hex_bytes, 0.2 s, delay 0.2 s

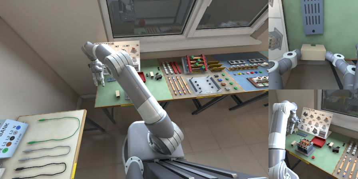R -316 645 587, 0 100 -2, 8 -2 -100, 54, tips 0 -40 175, 30 106 171, 0 37 178, -30 103 173. Base. Head -3 56. Camera 702, 0 83 56, 100 0 0

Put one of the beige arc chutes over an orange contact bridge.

91186A61D8057E6C81BDF8008008008008067F6800800800800800800800800800800800
